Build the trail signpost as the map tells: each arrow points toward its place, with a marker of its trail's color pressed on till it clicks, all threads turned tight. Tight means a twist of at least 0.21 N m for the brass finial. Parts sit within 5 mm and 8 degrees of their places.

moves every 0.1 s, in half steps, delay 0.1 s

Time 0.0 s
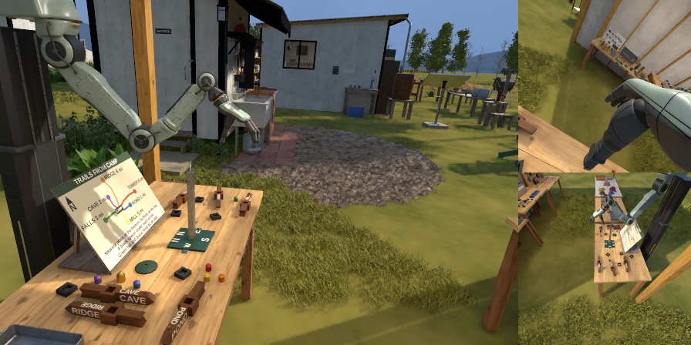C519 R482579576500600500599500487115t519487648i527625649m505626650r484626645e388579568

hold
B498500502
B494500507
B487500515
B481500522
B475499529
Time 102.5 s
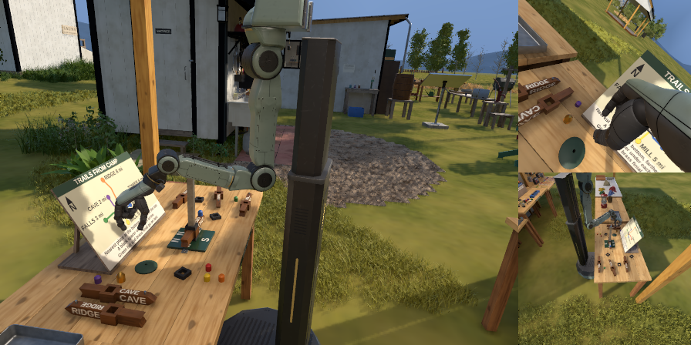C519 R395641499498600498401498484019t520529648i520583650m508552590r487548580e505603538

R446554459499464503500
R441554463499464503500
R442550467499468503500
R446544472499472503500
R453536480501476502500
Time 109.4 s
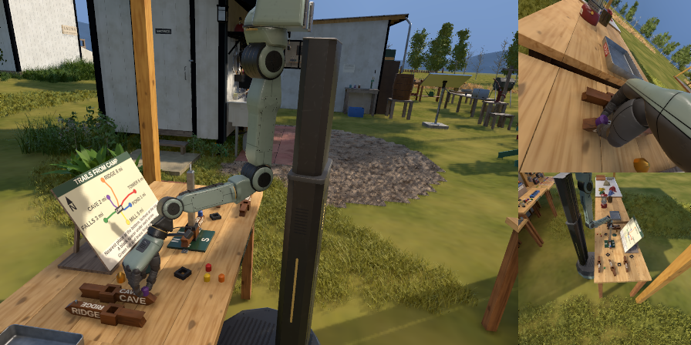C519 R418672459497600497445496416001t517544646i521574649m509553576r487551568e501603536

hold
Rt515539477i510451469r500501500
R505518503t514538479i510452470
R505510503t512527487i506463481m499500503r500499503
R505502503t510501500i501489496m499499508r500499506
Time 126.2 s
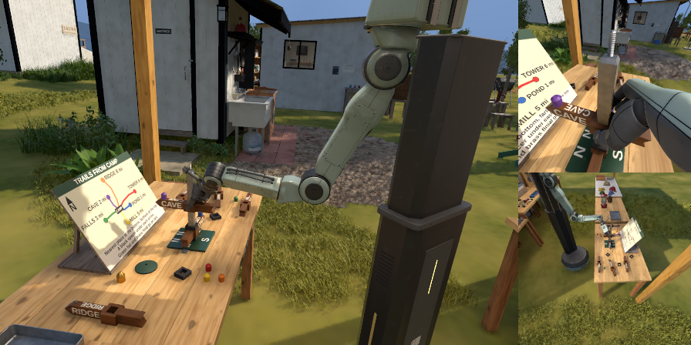C519 R437643552449586510514497599024t519528648i519589650m508554575r486552568e549595497

R500558493
R500544493
R499528494t501513497
R497516493
R497508493
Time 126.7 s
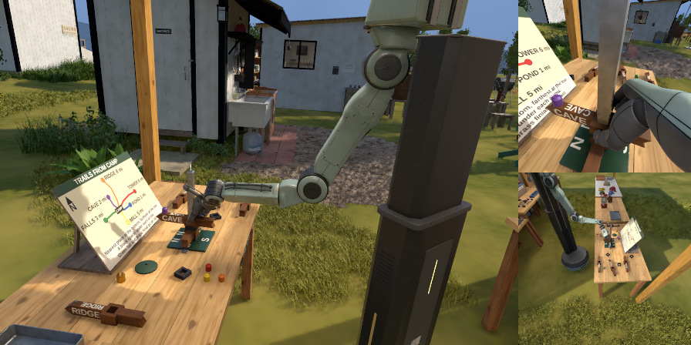C519 R437658552449586509513497599024t519528648i519589650m508554576r486552568e548594497

hold
hold
Rt501507499i502488499
Rt500501500i500500501
R500502493t500499500i500501500
hold
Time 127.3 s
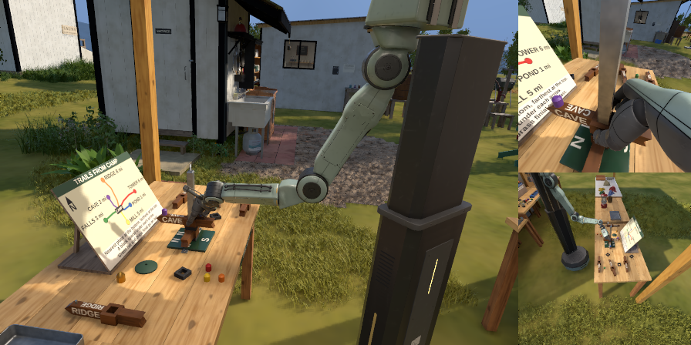C519 R437658552449586509513497599026t519529648i519592651m508554576r486552568e548594497

R499502497t500498500i500498499
R501498498t500498500i500498499
R509486496t500494500i500501499m500500501r500500501
R522472495i501500500m500499504r500499503
R538460493t500493500i501501500m500499506r500498506
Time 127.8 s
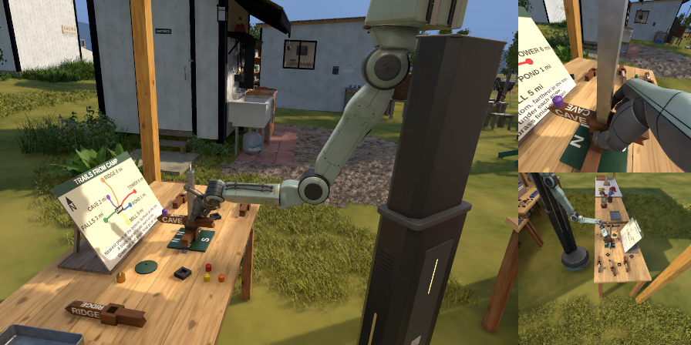C519 R438657551449586509513497599030t519526648i519595650m508554576r486552568e549595497

R555456492m500500507r501499506
R579468490m500500507r501499506
R597486488i500499500m500500506r501499506
R596498487m500499505
R585502489501500503500r500499503
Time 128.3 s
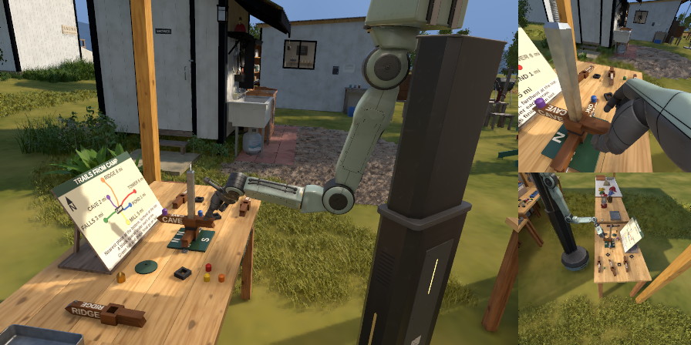C519 R458648548449586509513497599036t519519648i520595650m508553587r487549578e568601493

R569504491i500499500m500500502
R555504492
R538502496
R525502497
R511500497
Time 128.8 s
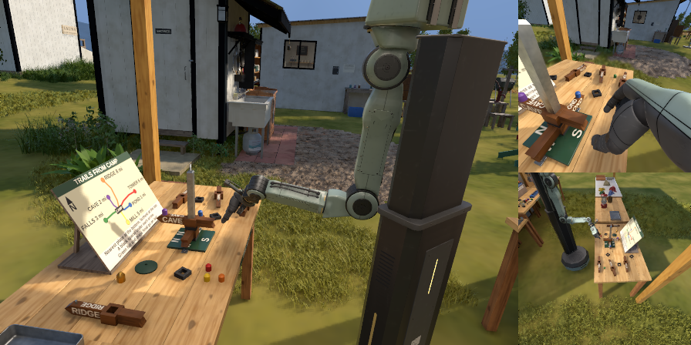C519 R474649546448585509513497599036t519519648i520594650m508553589r487548579e586603489

R503500499
hold
hold
B503500497
B511500489
B523499476
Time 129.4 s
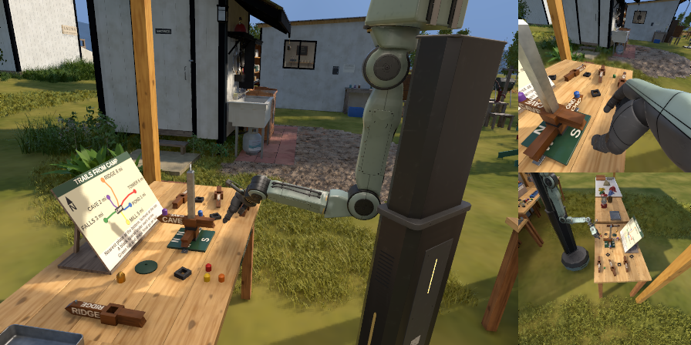C519 R475649546448585509513497599036t519519648i520594650m508553589r487548579e588603489

B534498459
R498506508 B543497446
R501504507 B550496440
R503500504 B554496437
R502498501500502500500 B555495439
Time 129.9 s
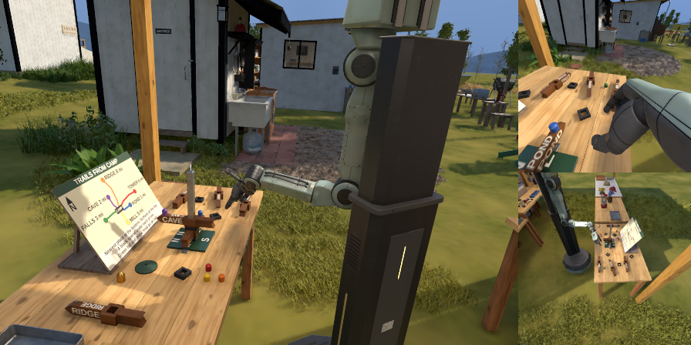C519 R475649578450585516525497597036t519519648i520594650m508553590r487548579e580603507

B553495441
B549495447
B542496456
B534496467
B523497479
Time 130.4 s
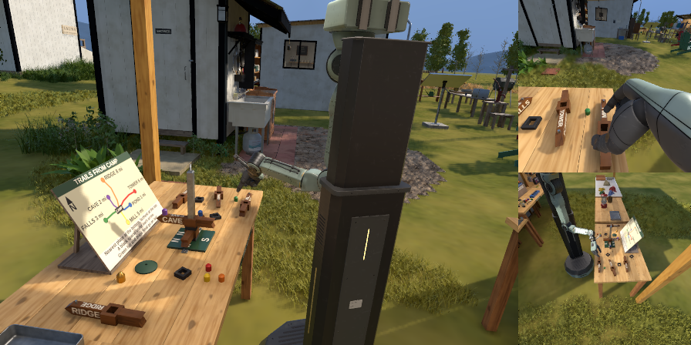C519 R487649629455585526546497589036t519519648i520594650m508553590r487548579e574603535

B511497493
R497498493500498500500 B506498505
B512498513
B524498523
B535499535
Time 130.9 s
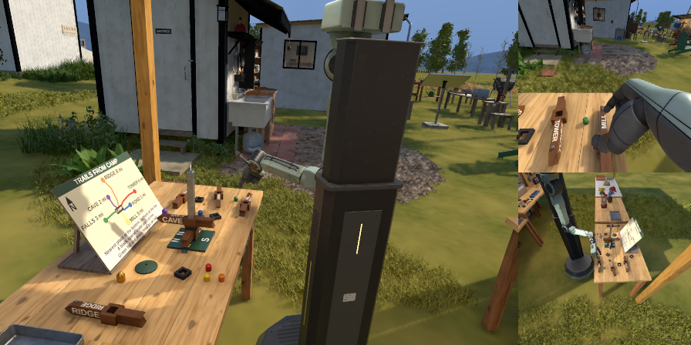C519 R487648636455585527546497589036t519519648i520594650m508553590r487548579e573603543

R496506509 B543500547
B550501553
B554501556
B555502558
R500500500 B554502558
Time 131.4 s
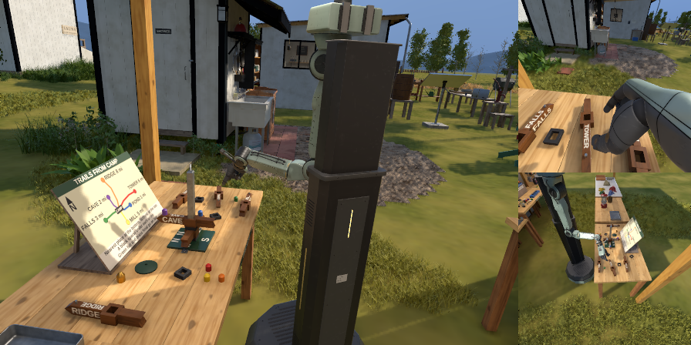C519 R462649646451585519532497595036t519519648i520594650m508553590r487548580e563603566

B550502554
B544502548
B537502542
B528502531
B516501520
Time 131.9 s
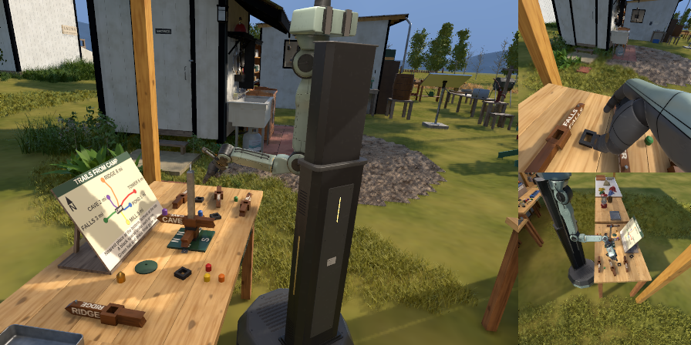C519 R437649650449585510515498599036t519519648i520594650m508553590r487548579e549603588

R503498499
R506498499
hold
hold
hold
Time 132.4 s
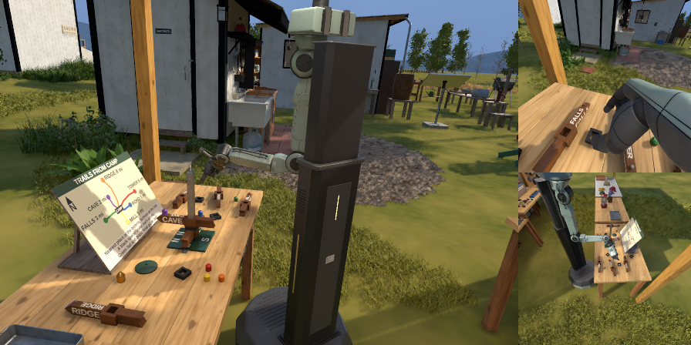C519 R434649648448585509513497599036t519519648i520594650m508553590r487548579e547603591

hold
hold
hold
R499510494501500503500
R498526492502502504500
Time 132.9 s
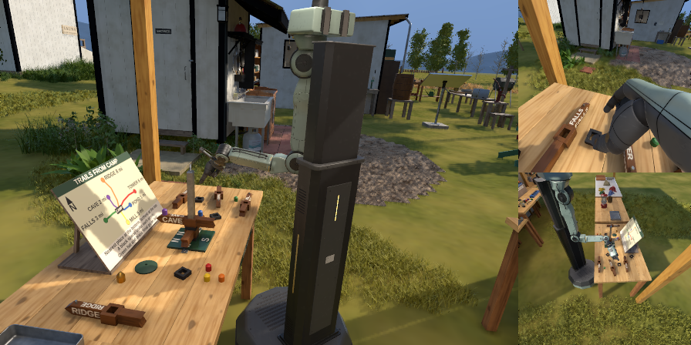C519 R434649649448585509513497599036t519519648i520594650m508553590r487548579e547603591

R497540489502502504500
R497548489501502506500
R499546490
R499538490501500503500
R499526494501500503500
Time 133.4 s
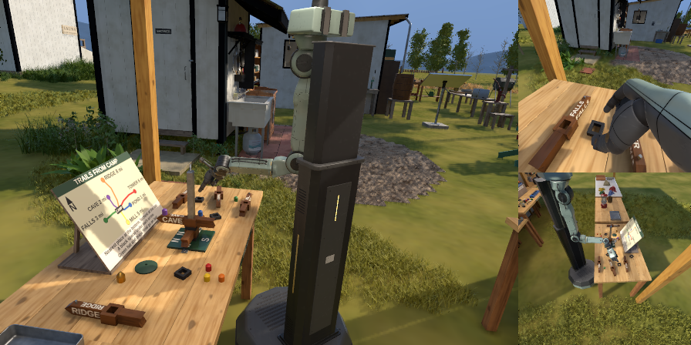C519 R433660646445583511515497599036t519519648i520594650m508553590r487548580e547603591

R499518497501500503500
R499508497
hold
hold
hold
hold
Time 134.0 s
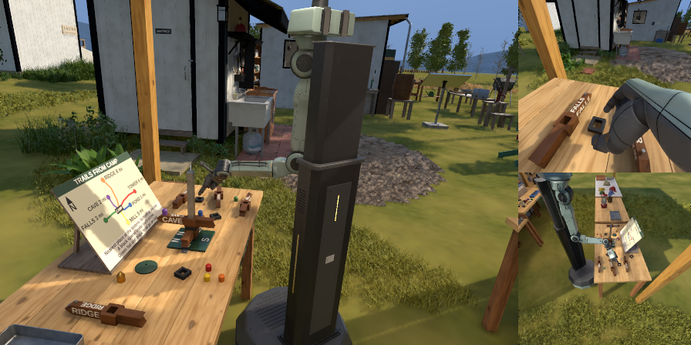C519 R433664645444582511515496599036t519519648i520594650m508553590r487548580e547603591

R494514510
R488530523500498500500
R483542532
R481546535500498500500t500501500i500498500
R486546527500498500500t500504500i500495500
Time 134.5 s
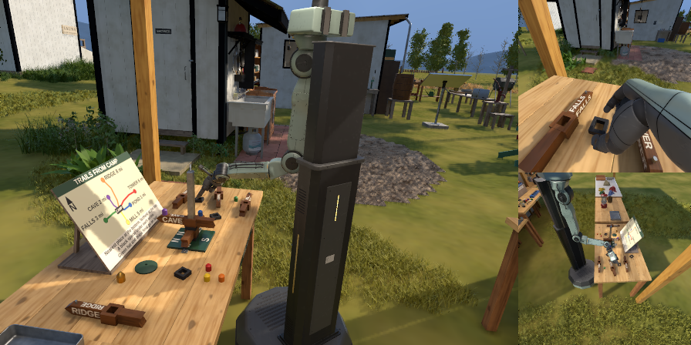C519 R430671651444582511513496599036t519519648i520594650m508553590r487548580e542603592

R493542515
R497532505t500504500i500495500
R499522502500500500500t500503500i500495500
Rt500503500i500495500
Ri500495500
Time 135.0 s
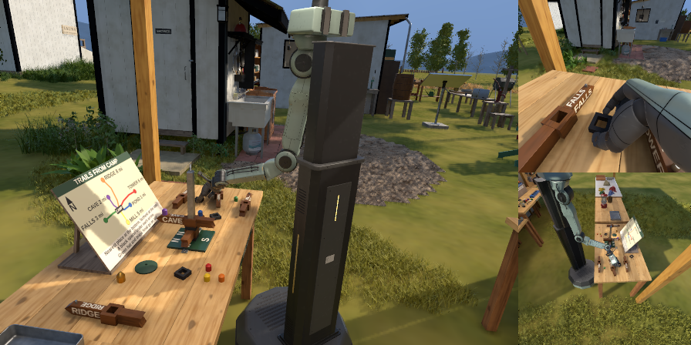C519 R428680654443582510512497599027t521523648i520587650m508553589r487548580e536602595

R500504500t498503500i500495500
Rt499504500i500498500
Rt499502500i500497499
Rt499506499i501493498m500500497r500500497
Rt499509499i501490498m500500496r500500496
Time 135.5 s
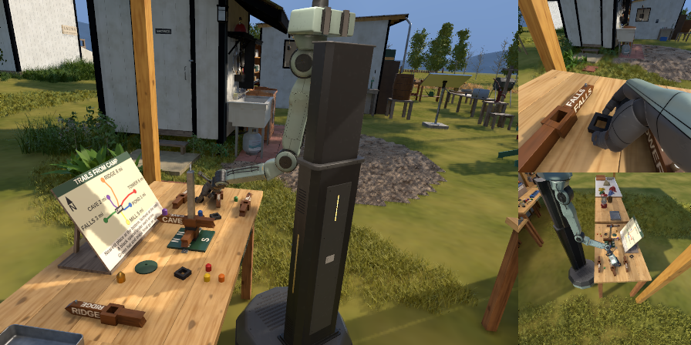C519 R428680653443582510512497599025t521524649i520584650m508553589r487548579e536602595

hold
R500502500t499510499m500500496r500500496
R500488496501498498500i501491498m500500496
R499472490500494500500t499510498m500500496r500500497
R499452478502488501500t500509499i501492499m500500496r500501497
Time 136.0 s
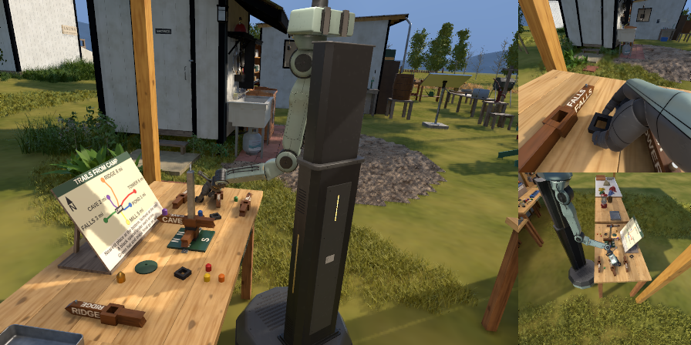C519 R428678653443582509511497599024t520525649i520583650m508553583r487548573e537602594

R500440465502480501500t501506499i501496499m500500496r500501497
R498434450500472500500t501505499
R497434440500466500500t501506499i501494499r500502499
R496438439499464502500t501507499i501493499m500501499r500502499
R497440437499462502500t501508499i501492499m500501499r499501498
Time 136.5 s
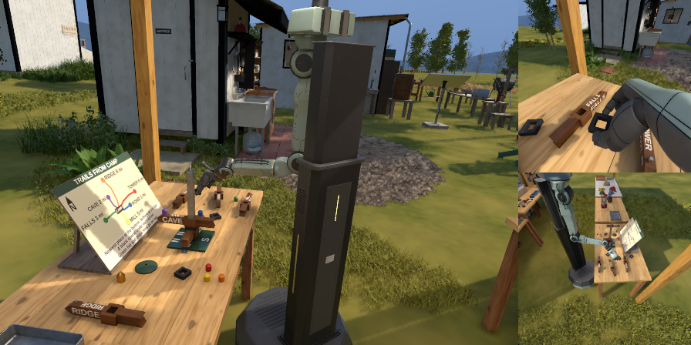C519 R428661639443582495487496599024t520525649i520584650m508553578r487550570e549603591

R497442437499462502500t501509499i501491499m500501498r499501498
R498442435499464502500t501510498i501490498
R498438435500464500500
R498438435500462500500
R498436435497462501500
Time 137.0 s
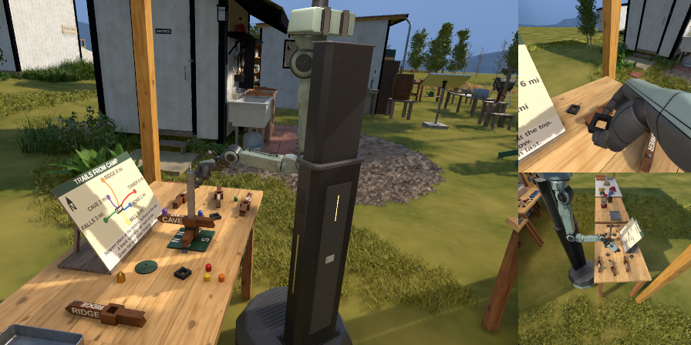C519 R427644621448582477454496589025t521525648i520583650m508554576r486552568e558602589

R500434432497464501500
R503430431498464499500
R504428432498462499500
R505428430499462502500
R508430430497462501500
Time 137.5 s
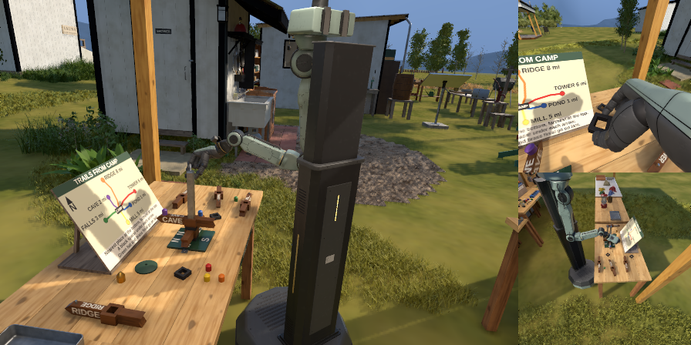C519 R429625601459582460426496568025t521525648i520583650m508554576r486552568e559602589

R511430429498462499500
R511428429498464499500
R513428430498464499500
R513432430498462499500
R511438436498466499500
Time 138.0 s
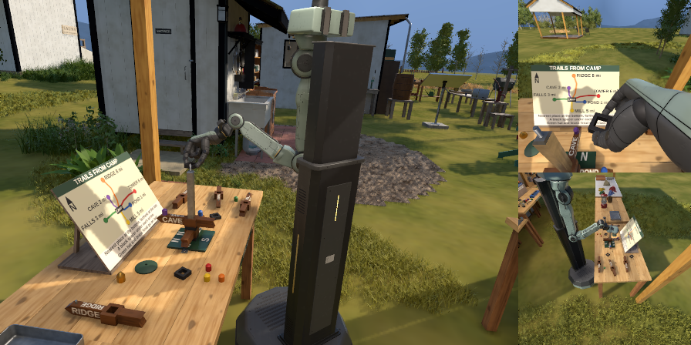C519 R433605581475582449408496538024t521525648i520583650m508554576r486552568e553602590

R510444445498470499500
R510454454498476499500
R507464462498480499500
R504474474498486499500
R503482483498490499500t501509499i501492499m500500499
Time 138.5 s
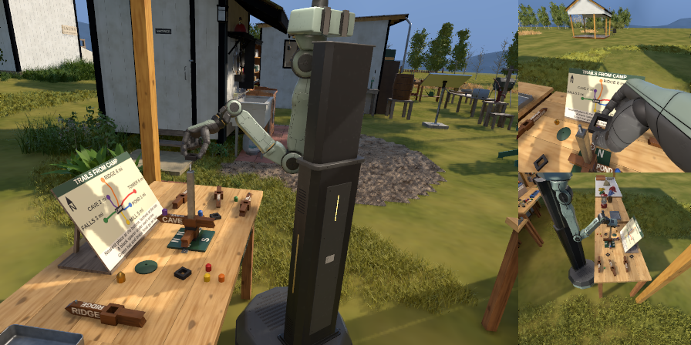C519 R436592567488582444401496515024t521525648i520583650m508554576r486552568e541603592

Rt501508499i501493499
Rt500504500i500496500m500500501
Ri500496499m500499503r501499502
Rm500499504
R498500499r500499503
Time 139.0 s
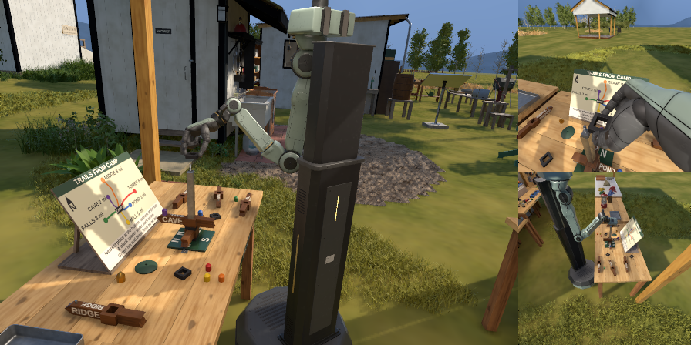C519 R437591566490582443401497512025t521525649i520584650m508553578r486551569e539602592

hold
hold
hold
R502502482
R500506462
R499514452
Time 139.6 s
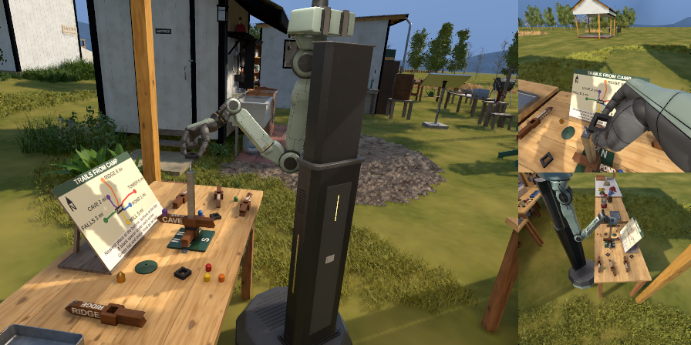C519 R437591564490582443401497513025t521525649i520584650m508553580r486551571e539602592

R500522455
R499532471t501505499m500500501
R500538488
R501536498
R502532501
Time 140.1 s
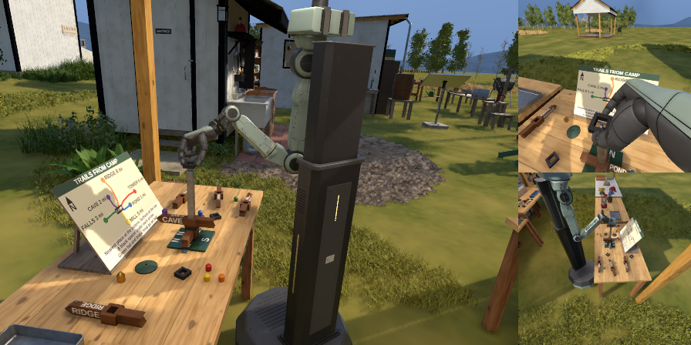C519 R436598555490582444401497512025t521525649i520584650m508553580r486551571e543603591

R500524500
R500516500
R500510500
Rt500506499i500494499
Rt500507499i501493499m500500498r500500499
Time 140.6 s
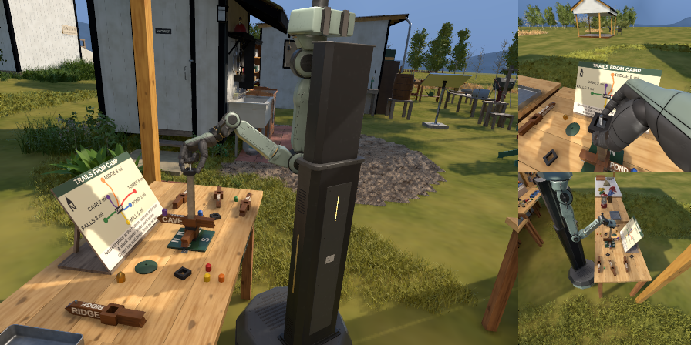C519 R436604555490582443401497512025t521525649i520584650m508553580r486551571e547603592

Rt501508499i501492499m500501497r500501498
R500502500t501505499i501495499r500501497
R500516500i500496499m500500499r500500499
R500534500t500504499m500499502r500499501
R500552500t500505499r500499502
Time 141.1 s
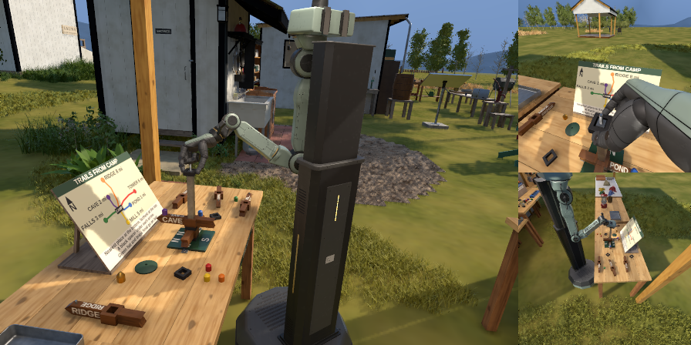C519 R436606555490582444401497512025t521525648i520584650m508554578r486551569e548603592

R500570500t501506499i501494499
R500584500t501507499i501493499m500501499r501500500
R500592500t501508499i501492499m500501498r500501498
R500596500t501509499i501491499m500501497
R500596500t501511498i501491498r500501498
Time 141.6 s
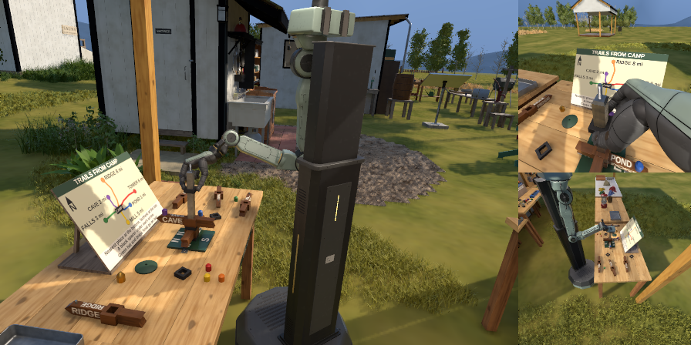C519 R436626555490582443401497512025t521525648i520583650m508554578r487551570e556602592

R500586500
R500570500m500500499
R500556500
R500544500
R500528500
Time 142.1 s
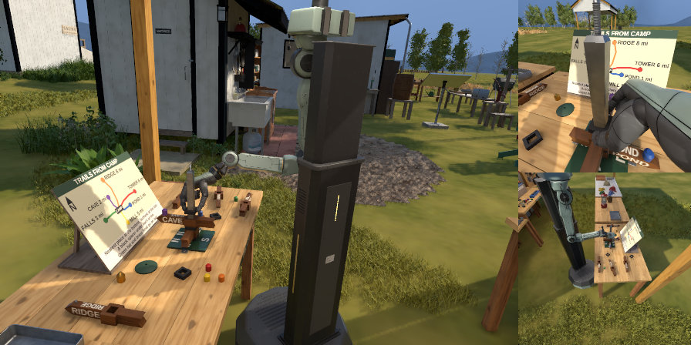C519 R436648555490582443401497512024t521525648i520583650m508554576r487552568e558602592

R498516499
hold
R500502500
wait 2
Rt500507499i501493499
R500498500t500502500i500498500
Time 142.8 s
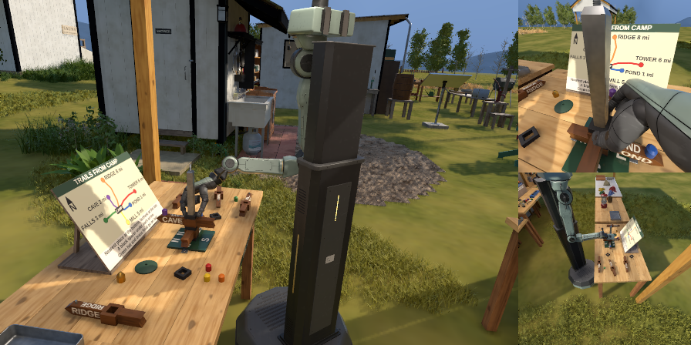C519 R436652555490582443401497512024t521525648i520583650m508554576r487552568e558602592

Rt500499500i500501500
R499496502
R503486511t500499500i500501500
R504474524i500501500
R509466543503498499500t500497500i500503500
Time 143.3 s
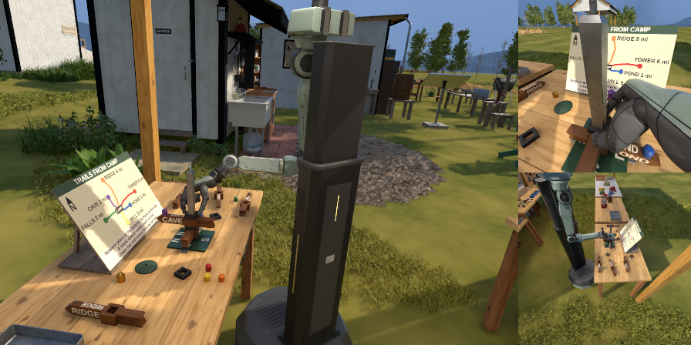C519 R437650556490582443401497513027t521523648i520585650m508554576r487552568e558602592

R515462559506494499500t498502500i500498500m500499514r500497512
R521458576506492499500t498505500
R527460590507492500500t499505500
R528464595508492498500t500504500
R530468596508490498500i500497500
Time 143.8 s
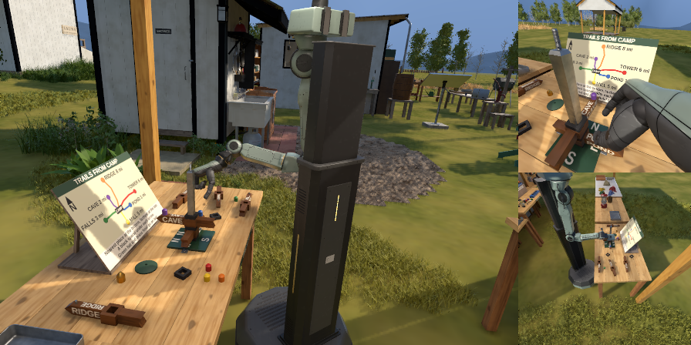C519 R442639577493585447400496507022t519527648i520584650m508553589r487549580e560602589

R531472599510490499500t501505500i501493499m500500497r500500497
R532480600513492498500t500501500i500499500m499500500r500499500
R535488599515496498500i500502500r500500501
R538496599517498499500m500500502
R540510595520502498500
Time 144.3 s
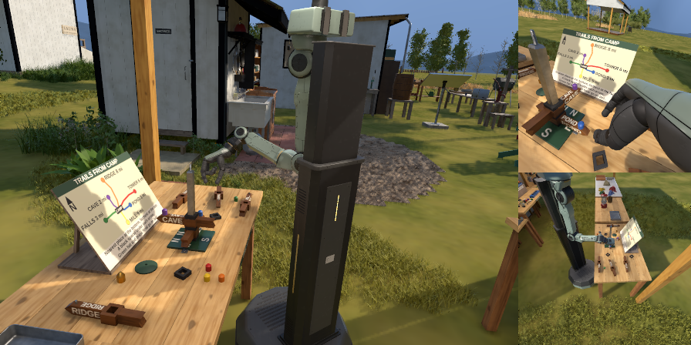C519 R451633604496590457400496501019t520529648i520582650m508553589r487548580e554602586

R541522593523506498500
R541532589523506498500
R542542587523506498500
R543548586523506498500
R543552583523504498500
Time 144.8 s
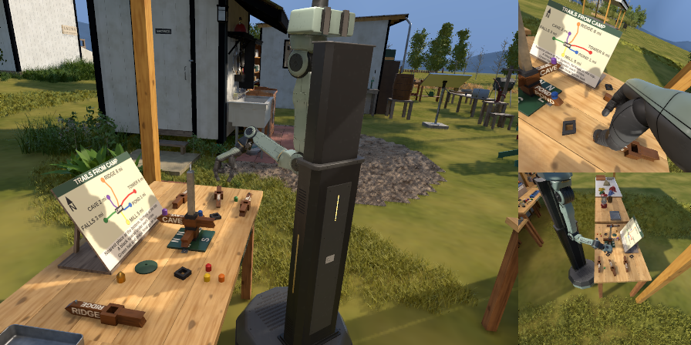C519 R462640628495596473400496505020t520529648i520583650m508553590r487549580e553602584

R542556580521502496500
R542556577521500496500
R539552571520498498500
R534546563517500499500
R527538552513500498500
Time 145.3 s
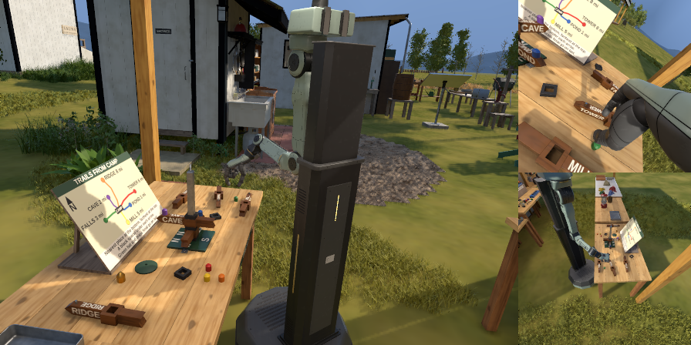C519 R473655650495599491400496505020t520529648i520583650m508553590r487549580e550602585

R522532540511498497500
R515524528508498498500
R510514518506500499500
R504506509
hold
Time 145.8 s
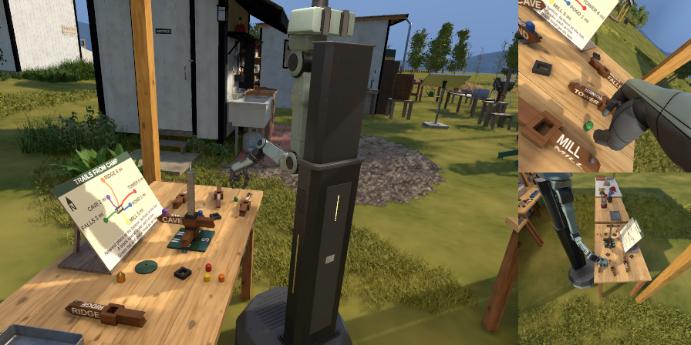C519 R479663661496600500400496504020t520529648i520583650m508553590r487549580e548603587

R500500500
hold
hold
R495514497
R491532495
R488544493
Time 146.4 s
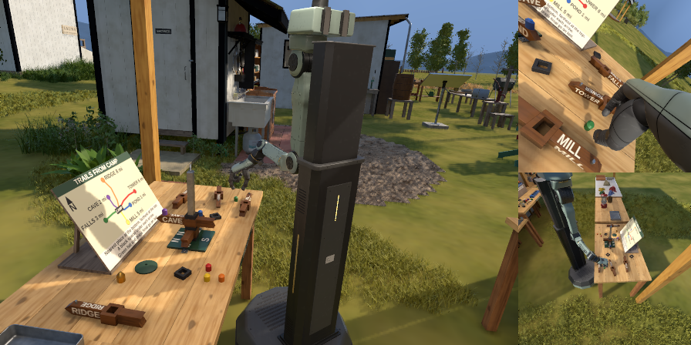C519 R478665661496600500400496504020t520529648i520583650m508553590r487549580e548603587

R488548493t500501500i500499500
R491544495t500505500i500496500
R495538497502500501500
R498528499i500495500
R501518498t500503500i501495500
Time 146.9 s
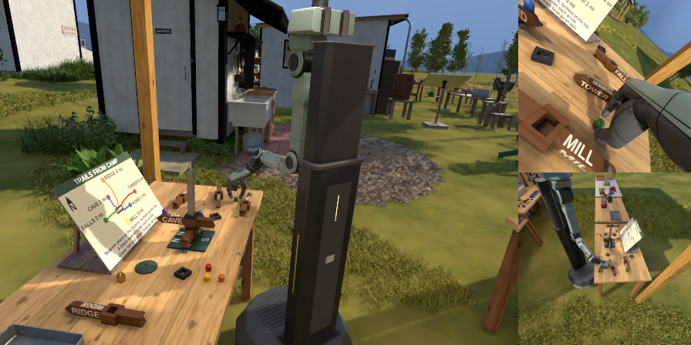C519 R476677659497600500400497504015t520533648i520580650m508553590r487549580e547603589

R500510500t500503500i501495500
Rt500503500i501495500
Rt500503500i500496500
Rt500499500i500499500
Rt500506498i500494498m500500498r500500498
Rt501513496i502487495m500499496r500500496
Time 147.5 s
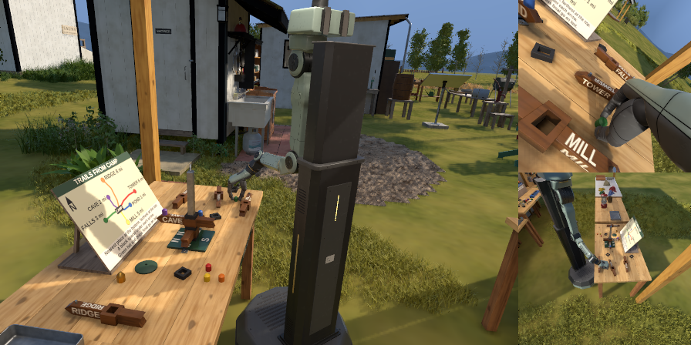C519 R476679659496600500400496504009t520536649i521574650m508553590r487549580e547603589

R500498500t502518495i503484494
R497484501m500500496r500500496
R491468504500502500500m500500496r500500497
R476456509500506500500m500500496r500500497
R457452516500508500500m500500496r500500497
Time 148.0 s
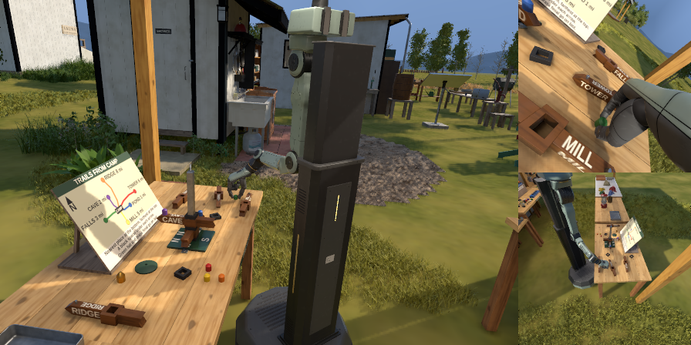C519 R475676660496600500400496505006t520537648i522572649m508553584r487549575e547603589

R433456525500510500500m500500496r500501497
R416462530500514500500
R409470533500516500500m500500497r500501497
R407478532499516502500
R405486533499518502500m500501497r500501497
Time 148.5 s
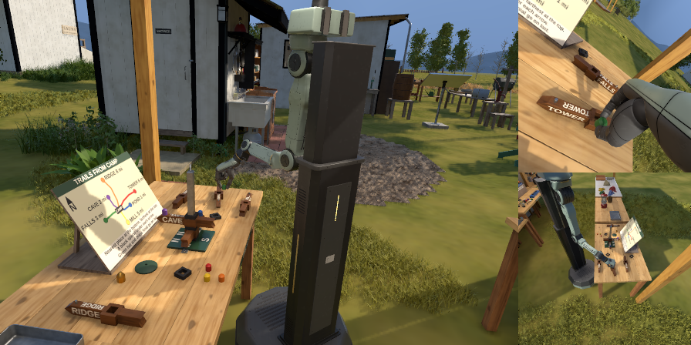C519 R456664667497600501401497516006t520537648i522572649m508552579r487550571e541602598

R405492533502518501500
R405496533502514501500
R407498532502512501500
R414500529502512501500
R425500526501510503500
